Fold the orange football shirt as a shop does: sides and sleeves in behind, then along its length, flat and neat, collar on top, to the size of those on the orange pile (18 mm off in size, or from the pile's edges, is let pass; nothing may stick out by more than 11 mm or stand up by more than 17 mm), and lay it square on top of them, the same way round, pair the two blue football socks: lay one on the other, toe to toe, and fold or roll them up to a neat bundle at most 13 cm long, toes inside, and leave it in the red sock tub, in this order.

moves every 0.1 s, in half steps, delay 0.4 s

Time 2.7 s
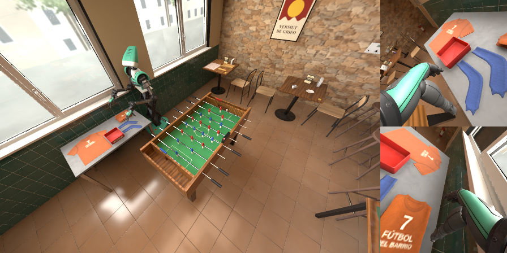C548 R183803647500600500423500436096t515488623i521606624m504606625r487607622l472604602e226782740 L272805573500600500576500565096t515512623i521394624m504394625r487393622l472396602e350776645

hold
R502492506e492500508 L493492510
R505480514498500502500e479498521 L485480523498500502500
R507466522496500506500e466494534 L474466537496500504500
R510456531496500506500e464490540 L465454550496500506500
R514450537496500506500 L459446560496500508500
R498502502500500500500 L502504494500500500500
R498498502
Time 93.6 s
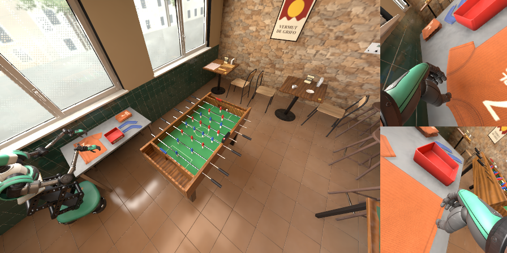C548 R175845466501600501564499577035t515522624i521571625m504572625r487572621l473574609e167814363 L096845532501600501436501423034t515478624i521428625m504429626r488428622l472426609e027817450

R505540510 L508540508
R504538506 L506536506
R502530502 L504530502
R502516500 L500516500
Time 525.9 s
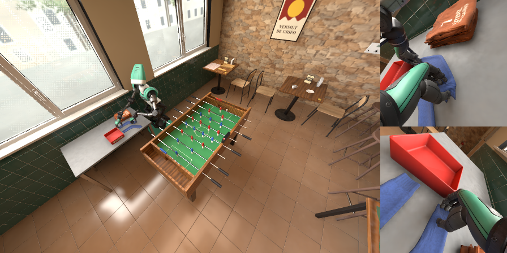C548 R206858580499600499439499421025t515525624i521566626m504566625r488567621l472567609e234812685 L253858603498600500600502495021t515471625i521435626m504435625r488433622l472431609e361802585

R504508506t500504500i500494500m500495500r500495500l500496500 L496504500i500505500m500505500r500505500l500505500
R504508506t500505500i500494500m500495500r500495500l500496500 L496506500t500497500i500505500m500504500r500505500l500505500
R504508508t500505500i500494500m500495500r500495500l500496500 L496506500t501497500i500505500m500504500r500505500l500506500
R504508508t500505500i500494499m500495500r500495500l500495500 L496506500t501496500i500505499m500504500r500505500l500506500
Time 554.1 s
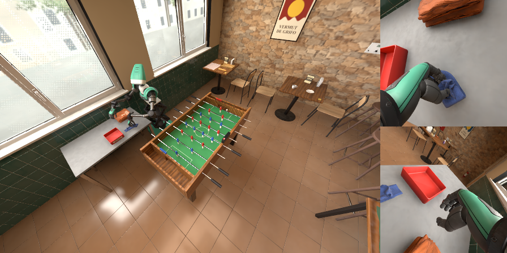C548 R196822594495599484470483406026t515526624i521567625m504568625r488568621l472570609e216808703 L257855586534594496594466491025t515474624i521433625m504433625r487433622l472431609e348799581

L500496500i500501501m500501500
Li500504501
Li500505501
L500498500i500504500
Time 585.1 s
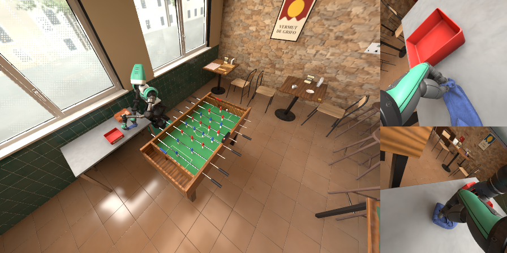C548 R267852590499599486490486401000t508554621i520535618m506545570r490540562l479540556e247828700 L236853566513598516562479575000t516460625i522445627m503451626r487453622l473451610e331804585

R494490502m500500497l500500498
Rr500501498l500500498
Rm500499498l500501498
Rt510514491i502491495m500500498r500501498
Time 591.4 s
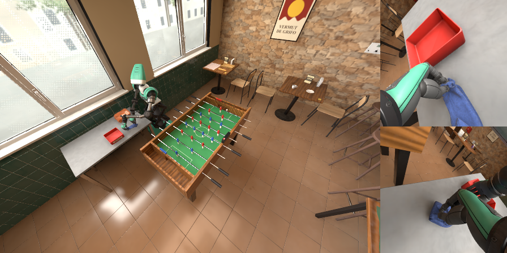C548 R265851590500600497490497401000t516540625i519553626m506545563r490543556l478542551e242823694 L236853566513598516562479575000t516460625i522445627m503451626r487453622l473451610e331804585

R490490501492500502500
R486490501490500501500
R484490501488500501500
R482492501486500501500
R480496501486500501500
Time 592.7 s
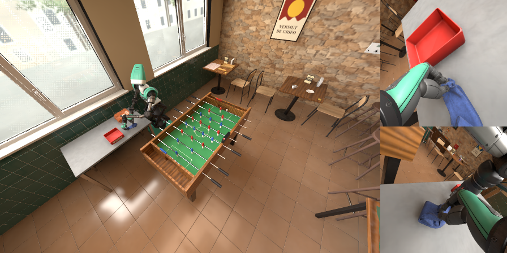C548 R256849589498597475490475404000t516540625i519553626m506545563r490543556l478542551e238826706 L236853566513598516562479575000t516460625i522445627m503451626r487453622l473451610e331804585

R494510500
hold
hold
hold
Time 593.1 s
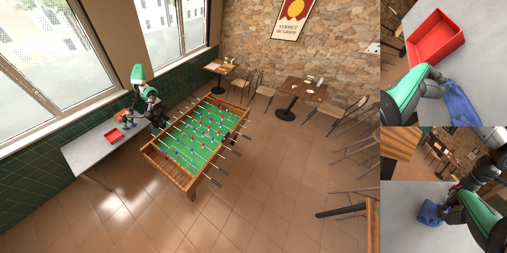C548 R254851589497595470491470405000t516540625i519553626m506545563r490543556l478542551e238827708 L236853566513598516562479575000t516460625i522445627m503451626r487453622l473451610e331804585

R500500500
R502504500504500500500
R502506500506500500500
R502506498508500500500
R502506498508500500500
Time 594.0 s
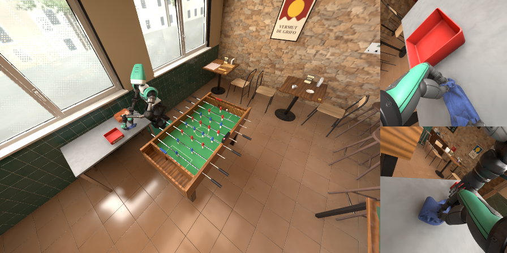C548 R253854589497597474491474404000t516540625i519553626m506545563r490543556l478542551e238826707 L236853566513598516562479575000t516460625i522445627m503451626r487453622l473451610e331804585

hold
Rt500515494i500485494m500500501r499500501
R500498500t499506497i499495497m500499505r500498503l501499503
R500496500t499495499i498505499m500498508r500498505l501497505
Rt500492500i499509500m500499505r500498508l500498504
R500496500t501491500i499510500
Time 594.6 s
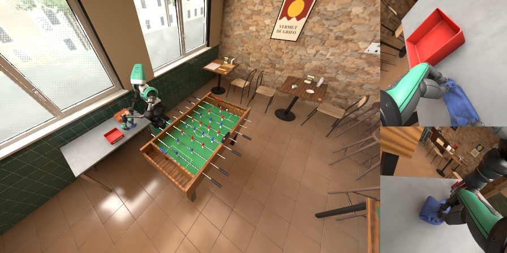C548 R254854589497597476491475404000t516540625i519553626m506545563r490543556l478542551e238826706 L236853566513598516562479575000t516460625i522445627m503451626r487453622l473451610e331804585

R500496500t500494500i499507500m500500502l500500502
Rt500498500i499502500m500500502r500500502
Rm500500502
Rm500500502r500500501l501500502
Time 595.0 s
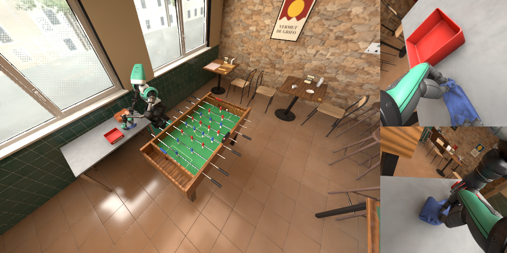C548 R254854589497597476491475404001t515535624i516558625m506544570r490540563l478539556e238826706 L236853566513598516562479575000t516460625i522445627m503451626r487453622l473451610e331804585

Rm500500502
R500498500m500500502
R500492502500500498500m500500502l500500501
R500484504
R500478506498500498500
R500474508
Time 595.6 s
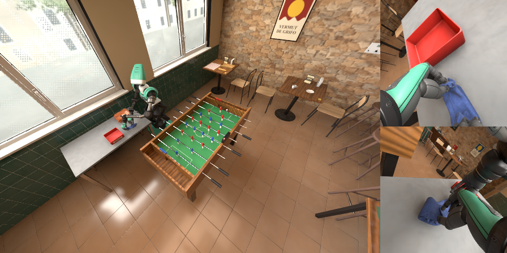C548 R254854589497597476491475404007t515531625i515562625m506543573r490540566l479539559e238826706 L236853566513598516562479575000t516460625i522445627m503451626r487453622l473451610e331804585

R499472512498500500500
R497472516
R495474522
R493476524498500500500
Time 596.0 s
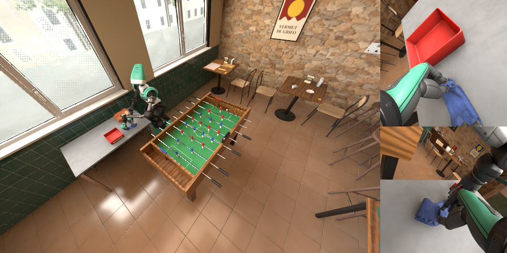C548 R254849590498597475490475404007t515531625i515562625m506543574r490540566l479539559e237826707 L236853566513598516562479575000t516460625i522445627m503451626r487453622l473451610e331804585

R493480528
R493482528
R493486524
R495490520
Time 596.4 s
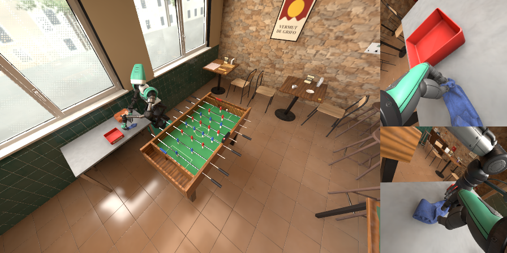C548 R252844594498596473490473404007t515531625i515562625m506543574r490540566l479539559e235826710 L236853566513598516562479575000t516460625i522445627m503451626r487453622l473451610e331804585

R497496512500500500500
hold
hold
R489490511t500498500i500502500
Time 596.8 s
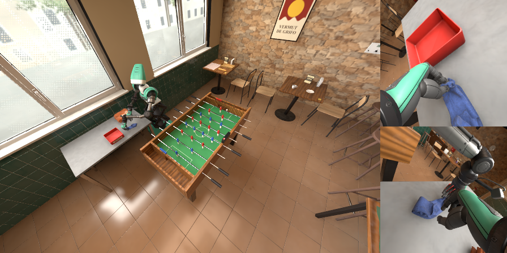C548 R251841599498596473490473404007t515531625i515562625m506543574r490540566l479539559e233826714 L236853566513598516562479575000t516460625i522445627m503451626r487453622l473451610e331804585

R479482525500502500500t500492500i500508500
R470474537t500487500i500513500e473488529
R464472542502502500500t500483500i500517500
R458470546t500483500i500516500
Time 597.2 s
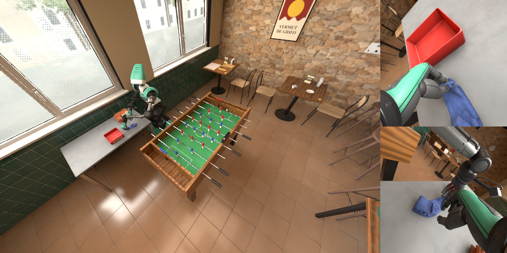C548 R250840600498596473490473404007t515531625i515563625m506543574r490540566l479539559e232826715 L236853566513598516562479575000t516460625i522445627m503451626r487453622l473451610e331804585

R450470544502502500500
R436472535504502500500
R423474522504502500500
R417476508504502500500
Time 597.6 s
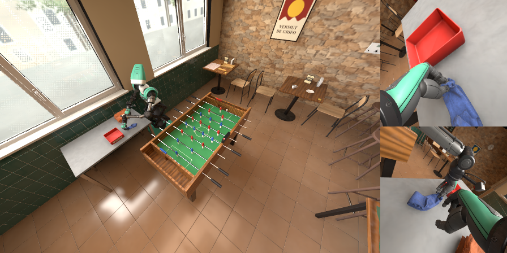C548 R242834609497596473489473404032t515514625i515580626m506544575r490540566l479539559e227823723 L235853566513598516562479575000t516460625i522445627m503451626r487453622l473451610e331804585

R420478496
R428480488504502500500
R437480485504502498500
R451482483
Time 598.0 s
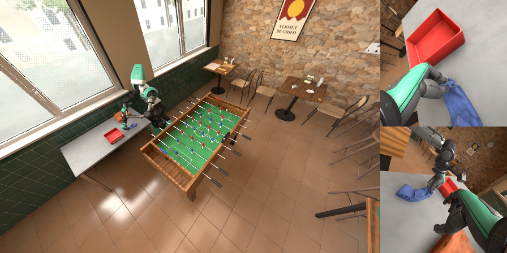C548 R227829614497597476488476404041t515508625i515585626m506544575r490540566l479539559e220817728 L236853566513598516562479575000t516460625i522445627m503451626r487453622l473451610e331804585

R463488486502500500500
R478494491
hold
hold
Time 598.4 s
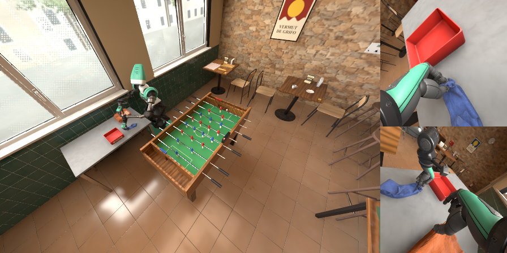C548 R213825611497598478487478403041t515508625i515585626m506544575r490540566l479539559e215813724 L236853566513598516562479575000t516460625i522445627m503451626r487453622l473451610e331804585

hold
hold
L502494502498502504500
L504488506496504506500
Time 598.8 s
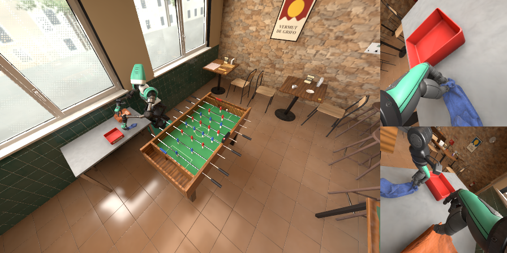C548 R210824610497598479487479403041t515508625i515585626m506544575r490540566l479539559e214812723 L236853566513598516562479575000t516460625i522445627m503451626r487453622l473451610e331804585

L506484506494504506500
L508482508492506508500
L509480510490508509500
L511478513489508511500
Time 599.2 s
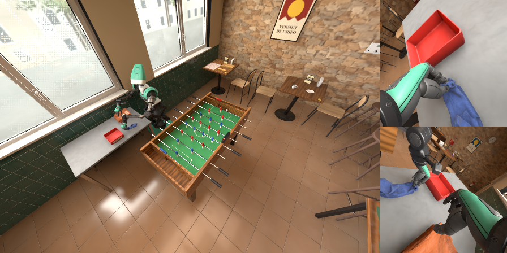C548 R211824610497598479487479403041t515508625i515585626m506544575r490540566l479539559e214812723 L236852566511598514564482575000t516460625i522445627m503451626r487453622l473451610e333804585

L513476517487508511500
L517478519487510513500
L519480519487512513500
L521478519487512513500e546486494
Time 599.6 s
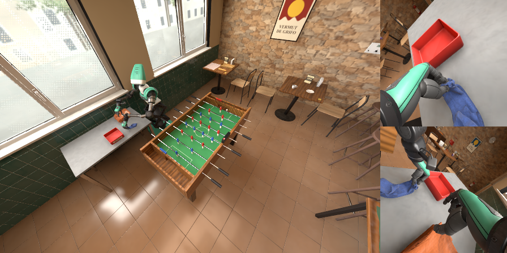C548 R211824610497598479487479403041t515508625i515585626m506544575r490540566l479539559e214812723 L237849568506600507568490573000t517460625i522445627m503451626r487453622l473451610e337804584

L523478523489514513500
L527478527491516514500
L529480529491516514500
L531484528489516513500
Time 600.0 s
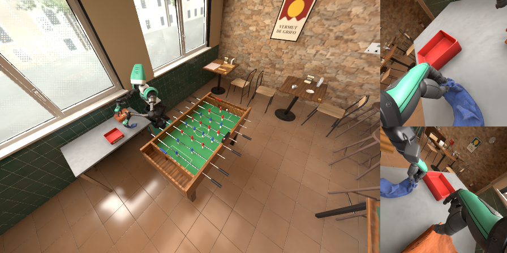C548 R211824610497598479487479403041t515508625i515585626m506544575r490540566l479539559e214812723 L241843571495600496574506567000t517460625i522445627m503451626r487453622l473451610e348802583

L531490526491516514500
L529494523493518514500
L529500521493518512500
L529504520495518510500
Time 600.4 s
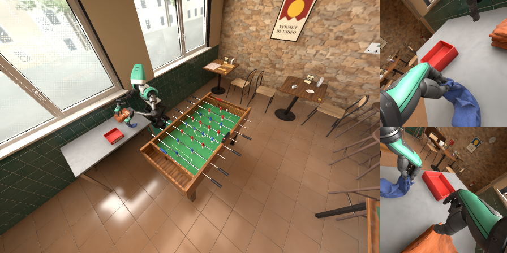C548 R211824610497598479487479403041t515508625i515585626m506544575r490540566l479539559e215812723 L246839577484598489580519556000t517459625i522445627m503451626r487453622l473451610e360799583

L529506516495516510500
L529508512495516510500
L528510509498514508500
L524510509498512508500
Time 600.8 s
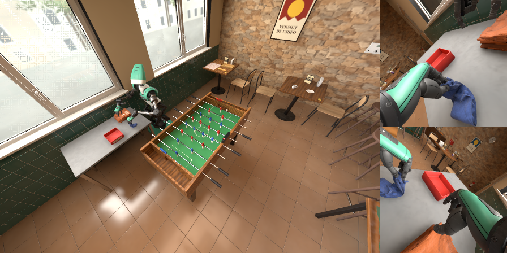C548 R211824610497598479487479403041t515508625i515585626m506544575r490540566l479539559e215812723 L251839581475596487584528546000t517459624i522444627m503451626r487453622l473451610e368795583

L520510507498510506500
L516508505498508504500
L508504502500506502500
hold
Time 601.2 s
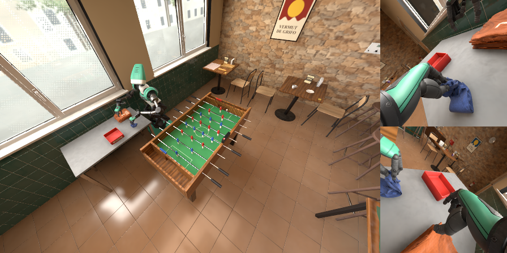C548 R211824610497598479487479403041t515508625i515585626m506544575r490540566l479539559e215812723 L258841584467593487587536534000t518459624i522444627m503451626r487453622l473451610e378787585

hold
L504502502500498500500
L508504506500498502500
L512508509498498502500
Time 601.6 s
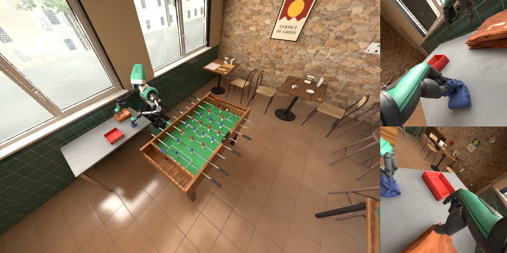C548 R211824610497598479487479403041t515508625i515585626m506544575r490540566l479539559e215812723 L260842585464593488588538530000t518459624i522444627m503451626r487453622l473451610e380785585

L512508509498496504500
L511510511498496504500
L511512511498496504500
L511514511500496504500
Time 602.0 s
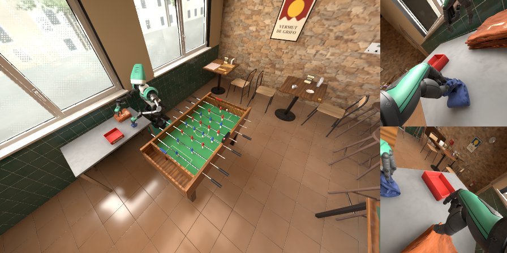C548 R211824610497598479487479403041t515508625i515585626m506544575r490540566l479539559e215812723 L261843586464592487587538531000t518459624i522444627m503451626r487453622l473451610e381785586

L511514511500496504500
L512516509498496504500
L510516508498498504500
L508516506498498502500
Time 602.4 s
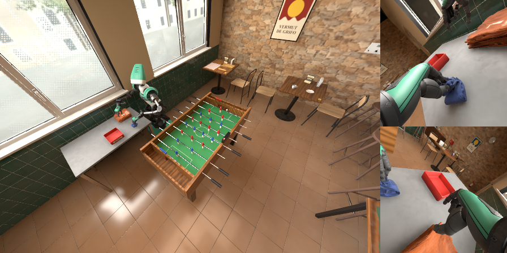C548 R211824610497598479487479403041t515508625i515585626m506544575r490540566l479539559e215812723 L263846588461591485585542533000t518459624i522444627m503451626r487453622l473451610e383786588

L506516504500496502500
L506514504500496502500
L504510504
hold
